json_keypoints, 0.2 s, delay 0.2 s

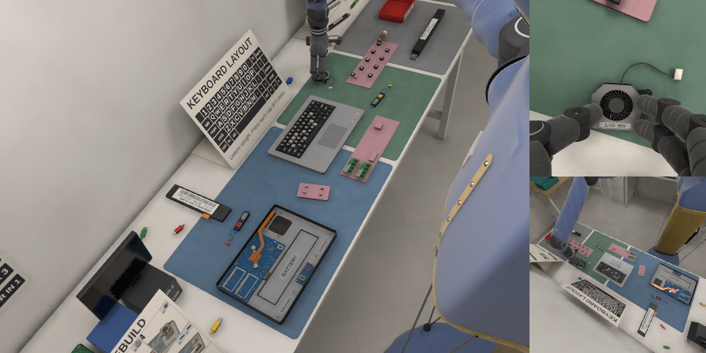R 703 -848 30, 1 0 -100, -10 99 0, 36, tips 0 -29 177, 15 29 178, -15 29 178. Base. Camera 207 581 1239, 33 -55 -77, -92 -35 -14
{"arm": {"points": [702.2, -848.4, 149.9, 705.9, -875.8, 29.9, 700.4, -820.4, 30.0], "thumb": [0.0, -28.7, 177.1], "index": [15.2, 29.4, 178.4], "middle": [-15.2, 29.5, 178.2]}, "base": [0.0, 0.0, 0.000]}

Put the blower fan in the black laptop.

{"arm": {"points": [702.2, -847.9, 155.3, 705.2, -867.8, 35.3, 701.1, -827.3, 35.3], "thumb": [0.0, -8.7, 168.9], "index": [15.2, 13.4, 173.3], "middle": [-15.2, 13.4, 173.2]}}
